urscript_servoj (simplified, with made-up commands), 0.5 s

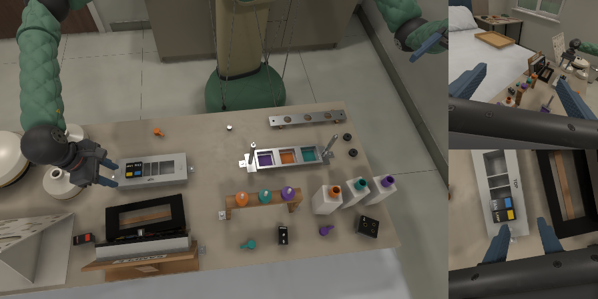R joints 37 76 -35 83 -79 86 -80, 709 -711 104, 7 38 -92, 99 -16 1, 44. L joints 53 20 -24 100 -97 63 -26, 870 8 428, 33 -93 -18, -95 -32 -5, 110. Torso joints 620. Camera 1105 -518 835, -45 15 -88, 32 95 0
right: servoj([0.6412, 1.3247, -0.6179, 1.4512, -1.3848, 1.4951, -1.3992])
right: rq_move(154)
left: servoj([0.9192, 0.3544, -0.4253, 1.7460, -1.6850, 1.0986, -0.4593])
left: rq_move(0)
set_torso([0.620])

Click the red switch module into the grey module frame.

right: servoj([0.9224, 1.1473, -0.7497, 1.2167, -1.8629, 1.6618, -1.5235])
left: servoj([0.9186, 0.3553, -0.4247, 1.7498, -1.6855, 1.0986, -0.4574])
